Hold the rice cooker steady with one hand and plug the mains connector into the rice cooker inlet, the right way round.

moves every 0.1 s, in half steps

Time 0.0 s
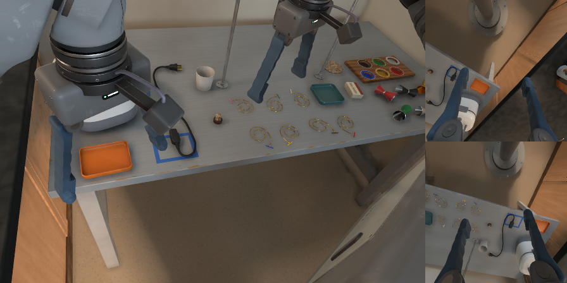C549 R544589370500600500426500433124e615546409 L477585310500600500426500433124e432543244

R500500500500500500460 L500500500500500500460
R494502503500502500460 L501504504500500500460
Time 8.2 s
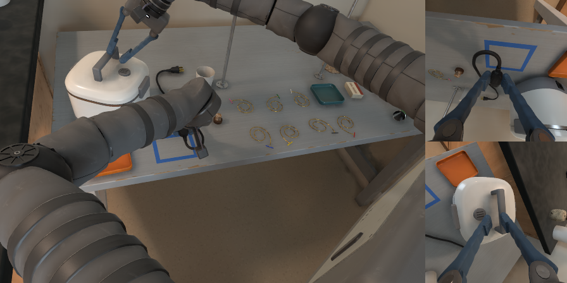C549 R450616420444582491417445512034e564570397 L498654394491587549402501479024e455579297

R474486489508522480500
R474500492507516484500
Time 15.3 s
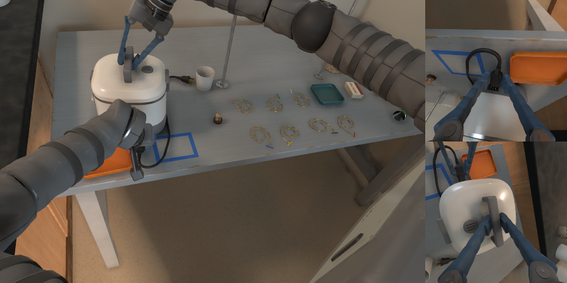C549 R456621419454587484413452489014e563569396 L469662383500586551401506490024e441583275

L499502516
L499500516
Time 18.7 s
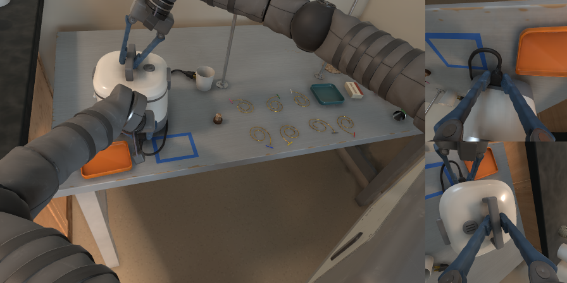C549 R457622420455588484413453490013e562568396 L469663394501587550401506491024e446583284

hold
hold
R501502499
L500500500
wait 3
L500500500500500500517
hold
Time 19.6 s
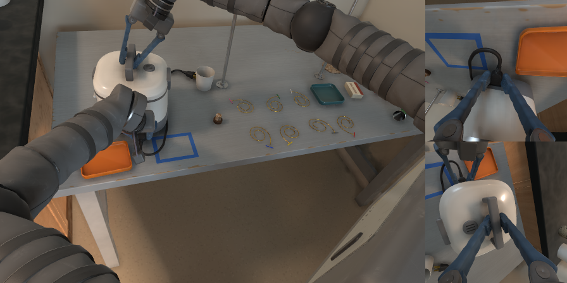C549 R457622420455588484413453490013e562568396 L469663394501587550401506491024e446583284

hold
hold
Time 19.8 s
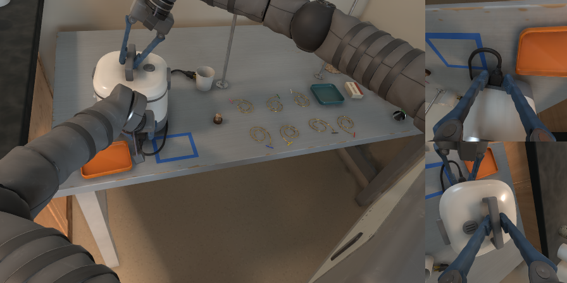C549 R457622420455588484413453490013e562568396 L468663394501587550401506491041e446583285

hold
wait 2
L500496497
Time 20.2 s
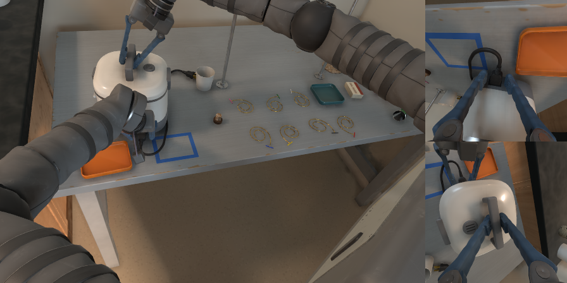C549 R457622420455588484413453490013e562568396 L469663394501587550401506491041e446583285

L498492493
L498482487
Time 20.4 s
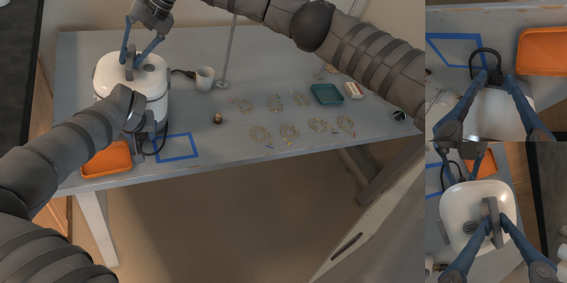C549 R457622420455588484413453490013e562568396 L468662394501587550401506491041e446583284

L501474482
L508456477
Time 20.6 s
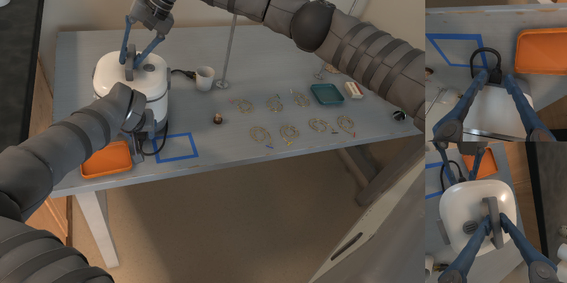C549 R457622420455588484413453490013e562568396 L468660392501587550401506491041e445582283

L515440476
L525424477
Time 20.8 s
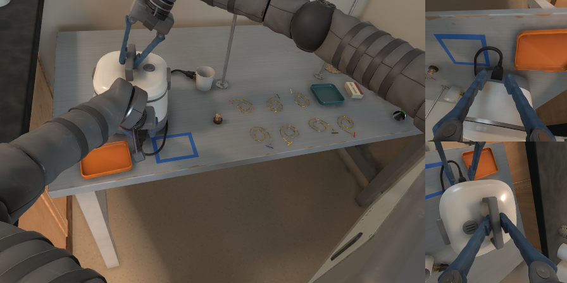C549 R457622420455588484413453490013e562568396 L470654390500587550401506491041e443579281

L531416483
L531422485
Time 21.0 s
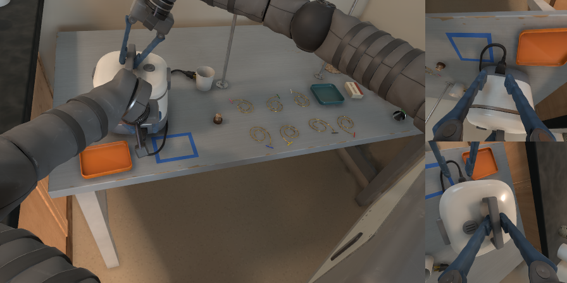C549 R457622420455588484413453490013e562568396 L473647388500587550401506491041e442574280

L525440491
L514464494
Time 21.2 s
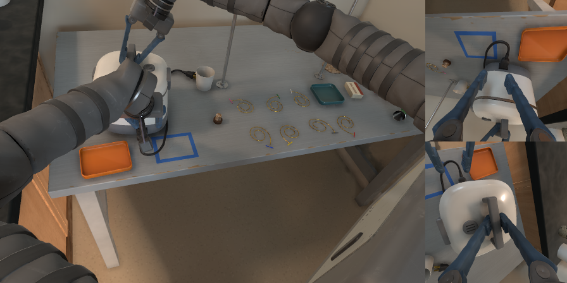C549 R457622420455588484413453490013e562568396 L475642388500587550401506491041e441571280

L507484498
hold
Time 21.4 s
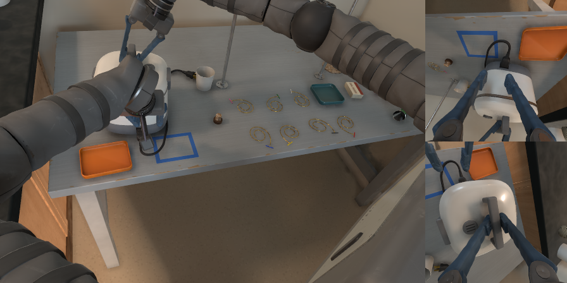C549 R457622420455588484413453490013e562568396 L475641387500587550401506491041e441569280

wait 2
R501498499
R501496499
R500488500501502499500
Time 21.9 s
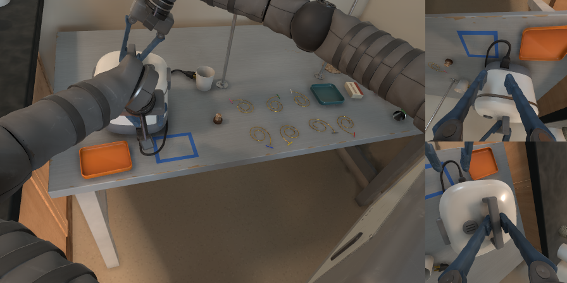C549 R457622420455588484412453490013e562568396 L475641388501587550401506491041e441569280

R497482500500506500500
R489480500500516500500
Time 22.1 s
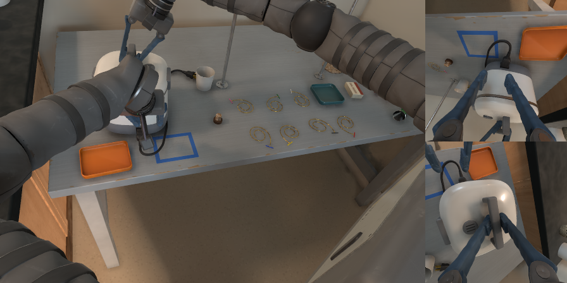C549 R456621420455588485412453491013e562568396 L475641388501587550401506491041e441569280

R480478500500524500500
R475482500500532500500
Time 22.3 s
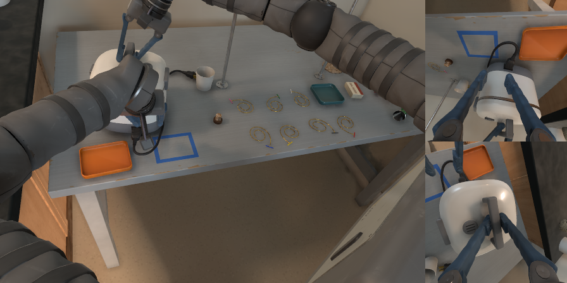C549 R454620420454588489412453498013e562568396 L475641388501587550401506491041e441569280

R469486500500538500500
R467490499500542500500
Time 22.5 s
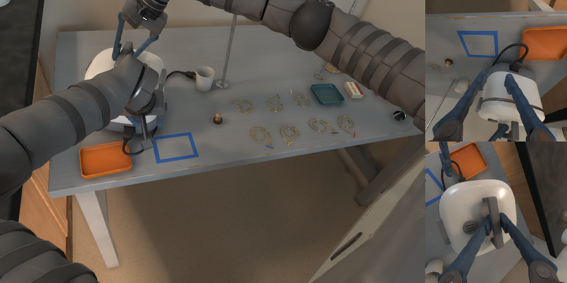C549 R452620421453588494412453509013e561567395 L475641388501587550401506491041e441569280

R467490499500542500500
R470492499500542500500
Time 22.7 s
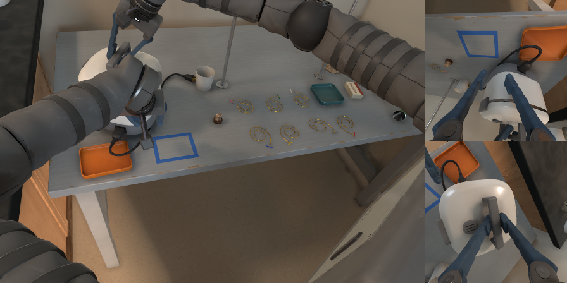C549 R449620420452588501414453520013e560567394 L475641388501587550401506491041e441569280

R470490502500542500500
R469492500500542500500
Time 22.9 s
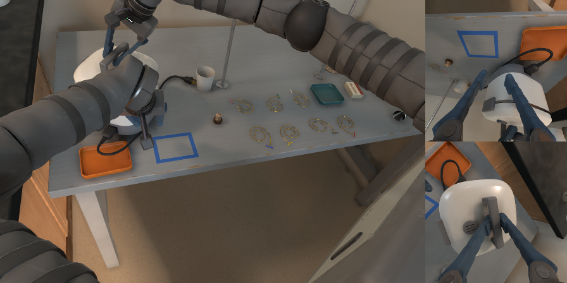C549 R446620421453588507417453531013e558567393 L475641388501587550401506491041e441569280

R469492498500542500500
R469494498500544500500
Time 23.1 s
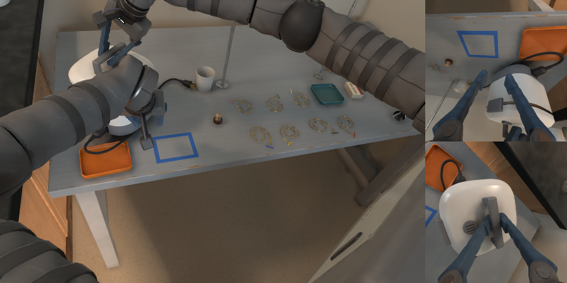C549 R443620421454588513422453541013e554566391 L475641388501587550401506491041e441569280

R470492499500544500500
R470492499499540501500
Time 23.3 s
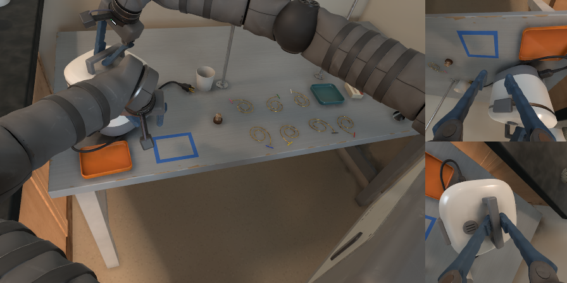C549 R441620421456588518427453549013e551565388 L475641388501587550401506491041e441569280

R475492497500536500500
R480492497500528500500
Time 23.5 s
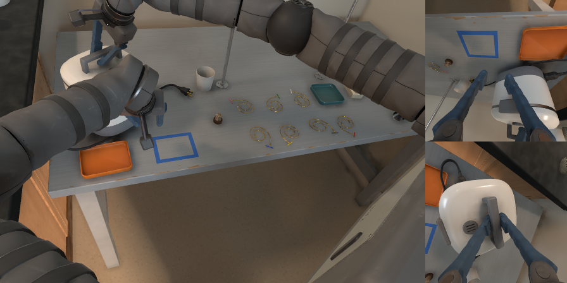C549 R438620421458588523434453559013e547565384 L475641388501587550401506491041e441569280

R487492499500520500500
hold
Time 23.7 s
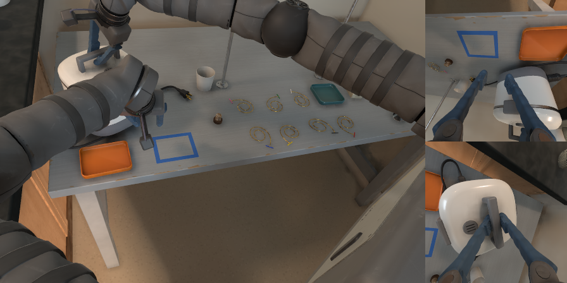C549 R437620420460588526437453562013e544564381 L475641388501587550401506491041e441569280

R500494500
hold
hold
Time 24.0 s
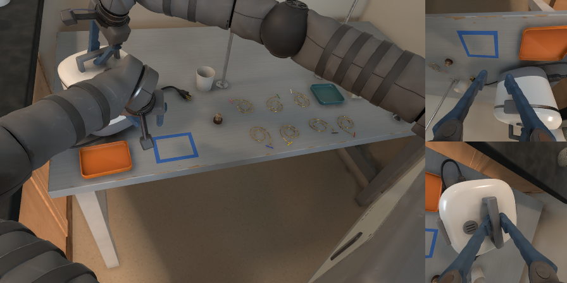C549 R437620421460588526438453563013e543564380 L475641388501587550401506491041e441569280

hold
R501492499
hold
R501490499
hold
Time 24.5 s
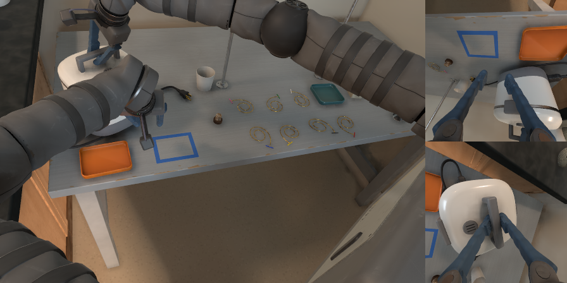C549 R437620421460588526438453563013e543564380 L475641388501587550401506491041e441569280

hold
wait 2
R501496499
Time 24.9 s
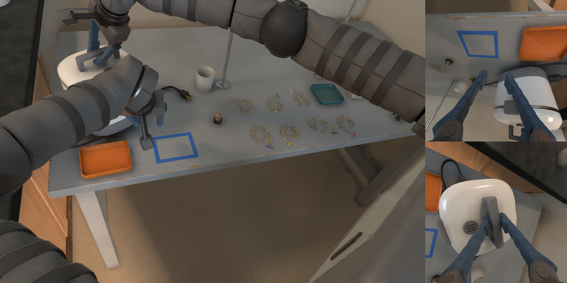C549 R437619421460588526438453563013e543564380 L475641388501587550401506491041e441569280

R499500499
R500506500
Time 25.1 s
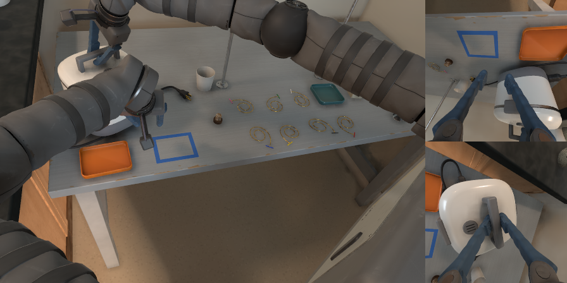C549 R437620421460588526438453563013e543564380 L475641388501587550401506491041e441569280

R501510499
R506510500
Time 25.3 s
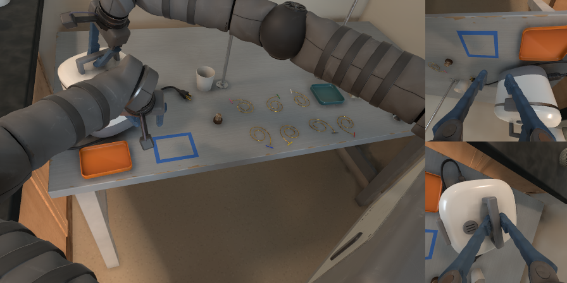C549 R437622421460588526438453563013e543565380 L475641388501587550401506491041e441569280

R506506500
R506502500
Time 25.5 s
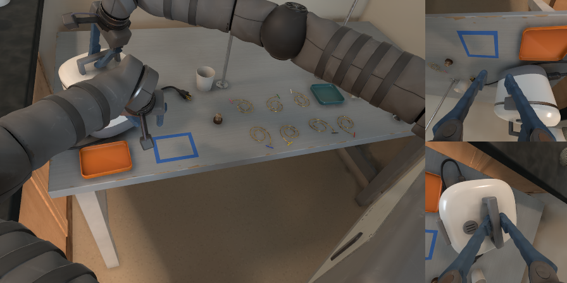C549 R437622421460588526438453563013e544565381 L475641388501587550401506491041e441569280

hold
hold
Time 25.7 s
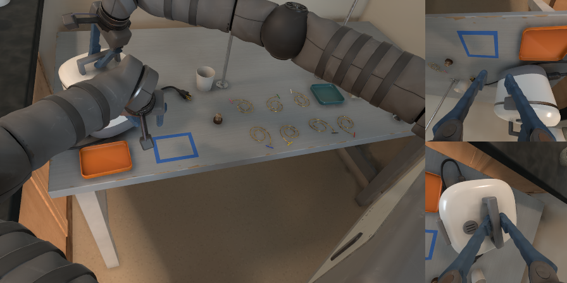C549 R437622421459588526438453563013e544565381 L475641388501587550401506491041e441569280

hold
R501494499500500500500
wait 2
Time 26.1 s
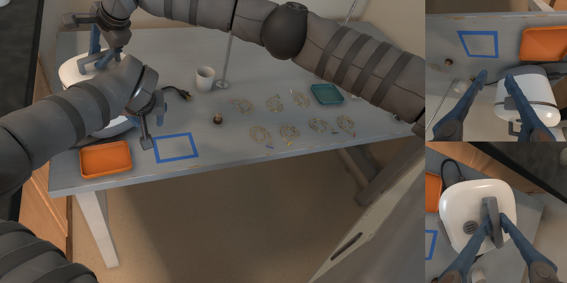C549 R437622421459588526439453563013e544565381 L475641388501587550401506491041e441569280

hold
R501494499
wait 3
R501494499500500500533
R500500500
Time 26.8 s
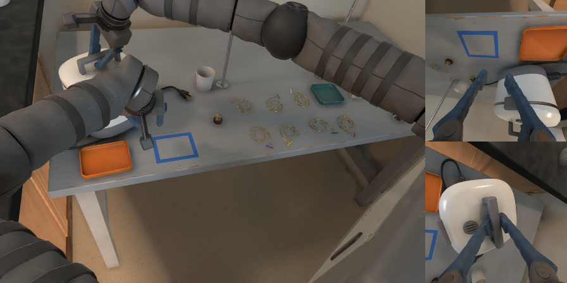C549 R437622421459588526439453563013e544565381 L475641388501587550401506491041e441569280

hold
hold
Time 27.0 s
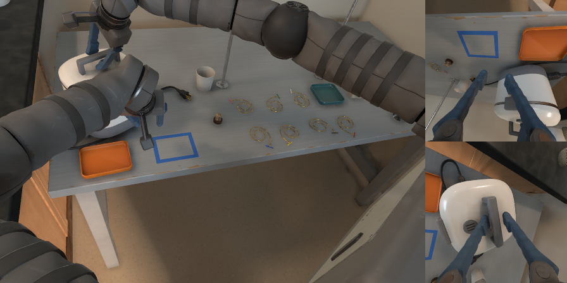C549 R437621421459587526439452563042e544565381 L475641387501587550401506491041e441569280

L500500500
hold
hold
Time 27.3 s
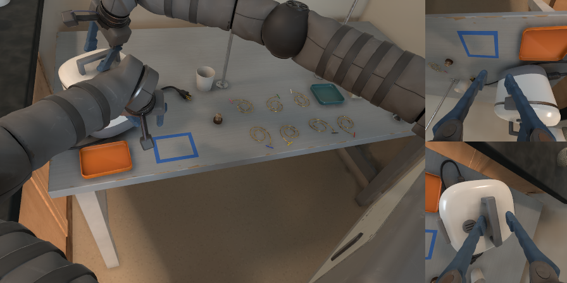C549 R437620421459587526439452563045e544565381 L475641387501587550401506491041e441569280

R506510497
R507508496
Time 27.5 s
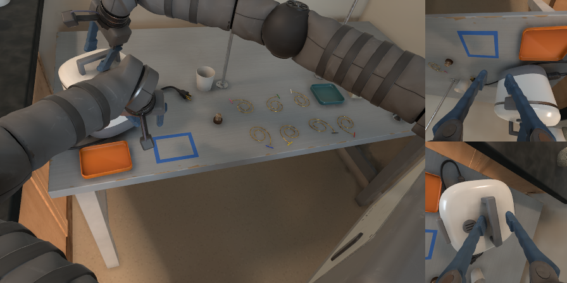C549 R437620421459587526439452563045e544565381 L475641387501587550401506491041e441569280

R514494491
R520476488
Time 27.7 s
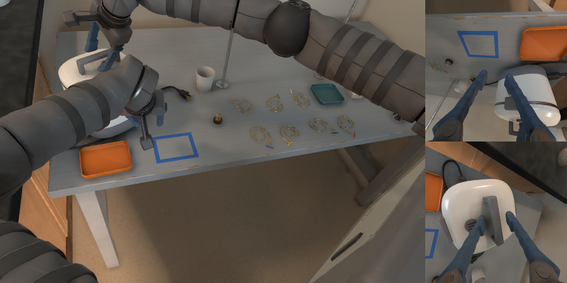C549 R438620420459587526439452563046e545564382 L475641387501587550401506491041e441569280

R528450483
R536430474
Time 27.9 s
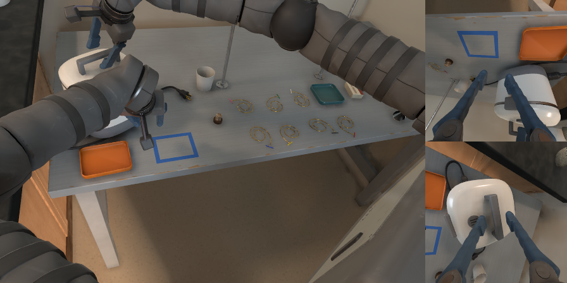C549 R440615419459587526439452563046e548563385 L475641387501587550401506491041e441569280

R542420466
R548420463
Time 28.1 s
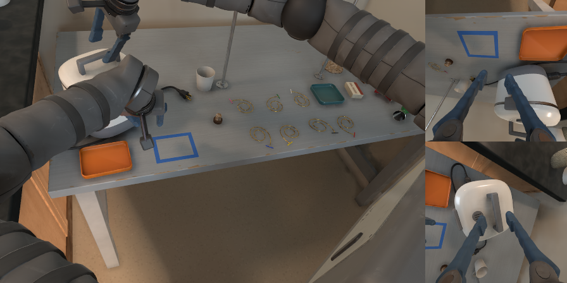C549 R444608416459587527439452563046e553559389 L475641387501587550401506491041e441569280

R542430466
R534450474
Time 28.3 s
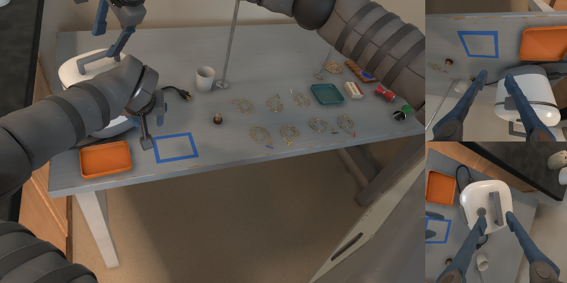C549 R448602413459587527439452563046e557554392 L475641387501587550401506491041e441569280

R520470483
hold
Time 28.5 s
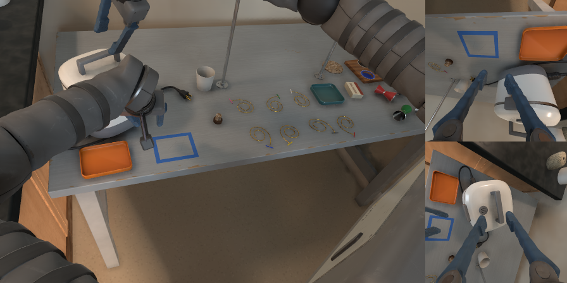C549 R449600411459587526439452563046e559552393 L475641387501587550401506491041e441569280

hold
R501500499
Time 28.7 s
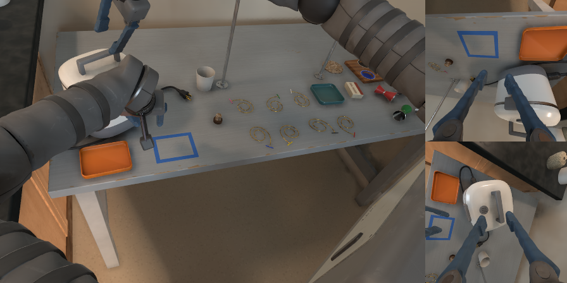C549 R449600411459588526439453563046e559552393 L475641387501587550401506491041e441569280

hold
hold
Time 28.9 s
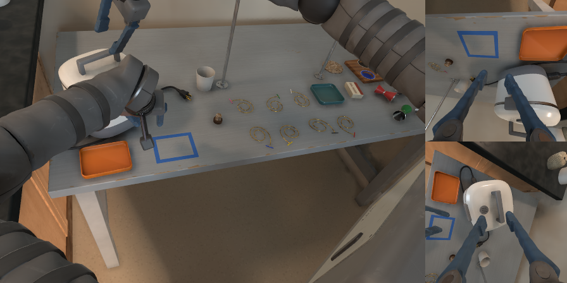C549 R450599411459588526439453563046e559552393 L475641387501587550401506491041e441569280

hold
hold
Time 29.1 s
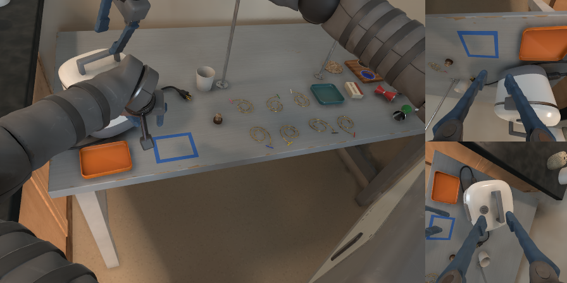C549 R450600411459588526439453563046e559552393 L475641387501587550401506491041e441569280

hold
hold
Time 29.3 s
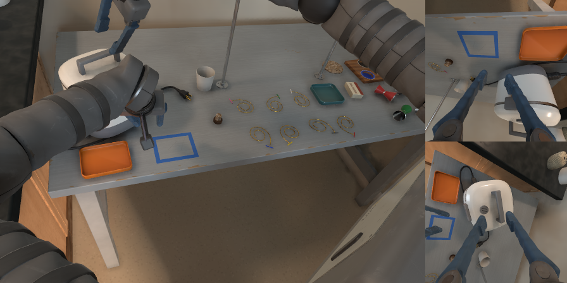C549 R450600411459588526439453563046e559552393 L475641387501587550401506491041e441569280

done
